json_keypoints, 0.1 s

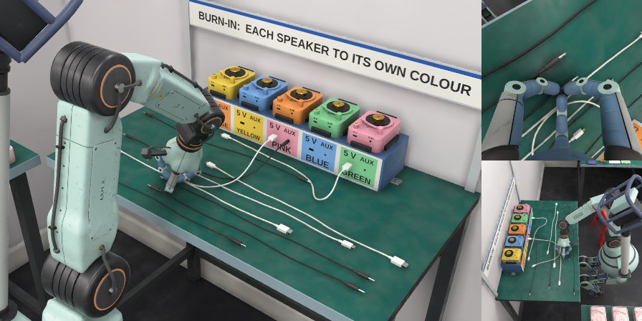R 355 135 5, 1 44 -90, 87 44 22, 11, tips 0 -12 133, 11 6 132, -13 8 133. Base. Camera -481 -704 828, 67 50 -54, 60 -80 1
{"arm": {"points": [354.2, 82.0, 112.7, 341.6, 127.9, 1.5, 368.3, 141.3, 8.2], "thumb": [0.0, -12.4, 132.9], "index": [10.8, 6.5, 132.3], "middle": [-12.7, 7.6, 132.9]}, "base": [0.0, 0.0, 0.000]}

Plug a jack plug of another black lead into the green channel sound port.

{"arm": {"points": [353.0, 83.5, 109.5, 344.2, 132.1, -0.3, 361.6, 140.9, 4.0], "thumb": [0.0, -7.8, 129.7], "index": [5.2, 3.0, 128.7], "middle": [-4.6, 3.1, 128.3]}, "base": [-0.1, 0.0, 0.000]}
